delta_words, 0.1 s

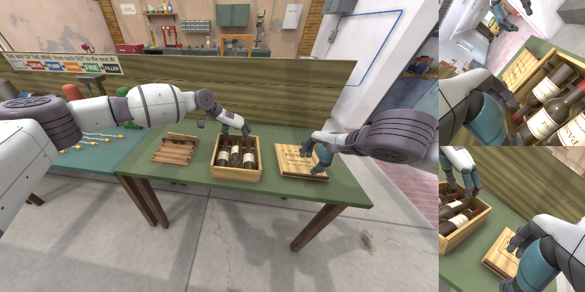R 327 376 370, 0 99 10, 4 -10 99, 54, tips 21 21 153, 34 95 155, 9 96 154. L 83 428 592, 19 94 29, -98 15 15, 52, tips 22 -21 154, 34 -94 155, 9 -94 155. Base. Camera 554, 0 63 77, 100 0 0

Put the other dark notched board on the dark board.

R right 0 open 1t500499500i500500500m500500500 L up 10 tipaway 0 close 1t500499500i500500500m500500500 B500500500
